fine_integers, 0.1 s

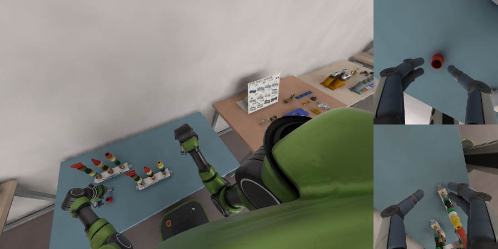R 435 -171 1072, -13 5 -99, -94 31 13, 45, tips 0 -32 145, 12 31 147, -12 31 147. L 426 389 860, -6 13 -99, 43 -89 -14, 45, tips 0 32 145, 12 -31 147, -12 -31 146. Base. Camera 101 -32 1788, 55 -26 -79, -43 -90 0
43455,-17086,107217,17908,-24832,-1692,4536,0,-3167,14537,1152,3078,14652,-1152,3079,14676,42573,38918,86047,-29291,-6678,441,4549,0,3185,14523,1151,-3078,14657,-1151,-3072,14634,0,0,0

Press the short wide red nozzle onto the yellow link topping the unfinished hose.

43471,-17139,107232,17898,-24827,-1633,4538,0,-3142,14555,1151,3091,14645,-1152,3016,14696,42548,38864,86043,-29345,-6629,390,4553,0,3122,14525,1152,-3106,14659,-1151,-3040,14715,0,-13,-2
